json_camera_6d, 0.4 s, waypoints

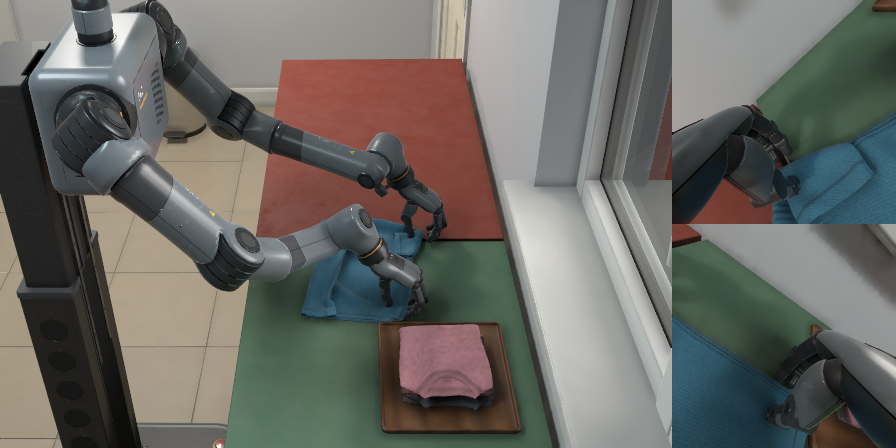R 138 163 1850, 1 81 58, 98 11 -16, 29, tips 16 21 124, 25 66 125, 6 67 124, -14 67 121. L 195 22 2039, -6 81 58, -99 -12 6, 27, tips 17 -26 123, 25 -68 124, 6 -70 124, -14 -66 121. Base. Camera 1224, -1 -81 -58
{"right": {"position": [0.138, 0.163, 1.850], "rotation": [0.194, -0.570, 0.798, 0.981, 0.107, -0.162], "gripper": 0.029, "thumb": [0.016, 0.021, 0.124], "index": [0.025, 0.066, 0.125], "middle": [0.006, 0.067, 0.124], "ring": [-0.014, 0.067, 0.121]}, "left": {"position": [0.195, 0.022, 2.039], "rotation": [-0.117, 0.574, -0.811, -0.991, -0.117, 0.060], "gripper": 0.027, "thumb": [0.017, -0.026, 0.123], "index": [0.025, -0.068, 0.124], "middle": [0.006, -0.070, 0.124], "ring": [-0.014, -0.066, 0.121]}, "base": [0.000, 0.000, 0.000]}

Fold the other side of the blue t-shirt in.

{"right": {"position": [0.140, 0.166, 1.850], "rotation": [0.195, -0.569, 0.799, 0.981, 0.105, -0.165], "gripper": 0.020, "thumb": [0.017, 0.028, 0.123], "index": [0.025, 0.059, 0.124], "middle": [0.006, 0.061, 0.124], "ring": [-0.014, 0.060, 0.121]}, "left": {"position": [0.199, 0.022, 2.040], "rotation": [-0.117, 0.578, -0.807, -0.992, -0.100, 0.071], "gripper": 0.015, "thumb": [0.017, -0.032, 0.124], "index": [0.025, -0.061, 0.125], "middle": [0.006, -0.062, 0.124], "ring": [-0.014, -0.060, 0.121]}, "base": [0.000, 0.000, 0.000]}
